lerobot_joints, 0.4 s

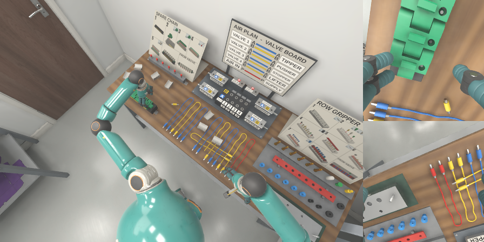R joints 126 39 -55 103 112 -108 8, 372 11 1088, 0 0 -100, 0 100 0, 126, tips 0 -75 146, 12 74 147, -12 74 147. L joints -39 79 72 90 -88 101 18, 244 673 955, 2 1 -100, 81 58 2, 68, tips 0 43 145, 12 -42 147, -12 -42 147. Torso joints 406. Base. Camera 203 96 1905, 14 34 -93, 86 -51 -6
{"right_j1.pos": 126.3, "right_j2.pos": 39.2, "right_j3.pos": -55.5, "right_j4.pos": 102.8, "right_j5.pos": 112.2, "right_j6.pos": -108.4, "right_j7.pos": 8.2, "right_grip.pos": 100, "right_thumb_x.pos": 0.0, "right_thumb_y.pos": -74.9, "right_thumb_z.pos": 145.6, "right_index_x.pos": 11.5, "right_index_y.pos": 73.6, "right_index_z.pos": 146.7, "right_middle_x.pos": -11.5, "right_middle_y.pos": 73.6, "right_middle_z.pos": 146.7, "left_j1.pos": -39.0, "left_j2.pos": 79.3, "left_j3.pos": 72.5, "left_j4.pos": 90.1, "left_j5.pos": -88.0, "left_j6.pos": 101.4, "left_j7.pos": 18.5, "left_grip.pos": 54, "left_thumb_x.pos": 0.0, "left_thumb_y.pos": 43.0, "left_thumb_z.pos": 145.1, "left_index_x.pos": 11.5, "left_index_y.pos": -42.0, "left_index_z.pos": 146.8, "left_middle_x.pos": -11.5, "left_middle_y.pos": -42.1, "left_middle_z.pos": 146.7, "t1.pos": 405.7, "forward.pos": 0.0, "left.pos": 0.0, "turn_left.pos": 0.0}

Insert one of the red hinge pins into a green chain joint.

{"right_j1.pos": 126.3, "right_j2.pos": 39.2, "right_j3.pos": -55.5, "right_j4.pos": 102.8, "right_j5.pos": 112.2, "right_j6.pos": -108.4, "right_j7.pos": 8.3, "right_grip.pos": 100, "right_thumb_x.pos": 0.0, "right_thumb_y.pos": -74.9, "right_thumb_z.pos": 145.6, "right_index_x.pos": 11.5, "right_index_y.pos": 73.6, "right_index_z.pos": 146.8, "right_middle_x.pos": -11.5, "right_middle_y.pos": 73.6, "right_middle_z.pos": 146.8, "left_j1.pos": -37.4, "left_j2.pos": 82.1, "left_j3.pos": 72.4, "left_j4.pos": 86.3, "left_j5.pos": -90.1, "left_j6.pos": 98.4, "left_j7.pos": 49.4, "left_grip.pos": 54, "left_thumb_x.pos": 0.0, "left_thumb_y.pos": 42.8, "left_thumb_z.pos": 145.1, "left_index_x.pos": 11.5, "left_index_y.pos": -42.4, "left_index_z.pos": 146.8, "left_middle_x.pos": -11.5, "left_middle_y.pos": -42.5, "left_middle_z.pos": 146.7, "t1.pos": 405.7, "forward.pos": 0.0, "left.pos": 0.0, "turn_left.pos": 0.0}
